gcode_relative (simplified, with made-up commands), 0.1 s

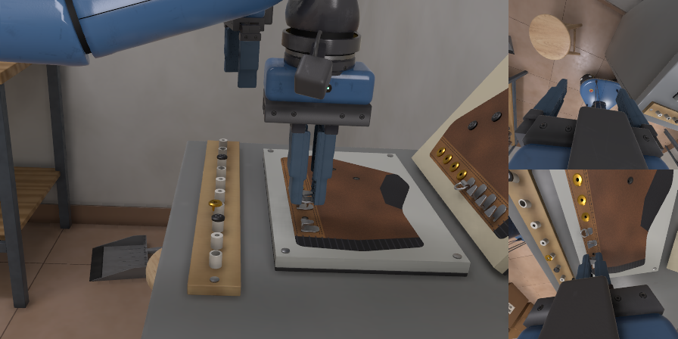R 540 -215 33, 0 0 -100, 97 -22 0, 11. L 566 203 49, 0 0 -100, 0 -100 0, 94. Base. Camera 350 -703 266, 25 89 -38, 97 -24 5

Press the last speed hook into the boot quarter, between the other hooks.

T1 G91 G1 X0.0 Y0.0 Z0.0 A0.0 B0.0 C0.0 S0.0
